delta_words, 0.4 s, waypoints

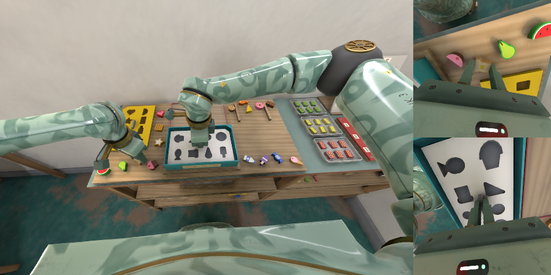R -22 418 258, -1 100 2, -6 -2 100, 7. L -246 454 217, 0 100 -1, -91 0 41, 33. Base. Camera 488, 0 83 56, 100 0 0

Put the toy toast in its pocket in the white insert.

R down 3 away 1 close 6 L right 0 tipaway 0 close 5 B500500500
